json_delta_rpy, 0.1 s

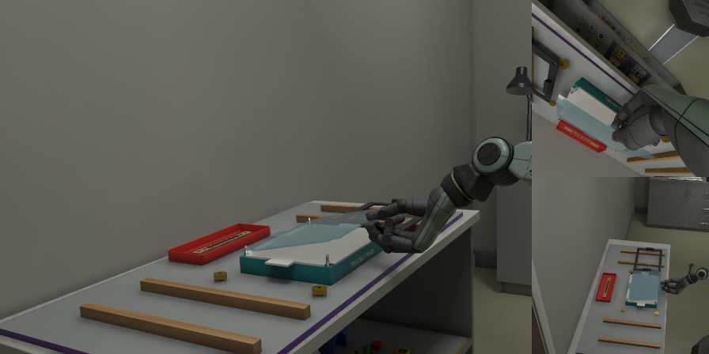R 505 -265 100, 95 -30 0, 2 5 -100, 0, tips 19 46 149, 30 61 150, 8 63 147, -13 39 81. Base. Camera 451 880 370, 22 -96 -15, -97 -22 -6

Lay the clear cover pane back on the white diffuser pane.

{"arm": {"position": {"x": 1.4, "y": -0.9, "z": -2.1}, "rotation": {"roll": 0.4, "pitch": 0.0, "yaw": 0.0}}}
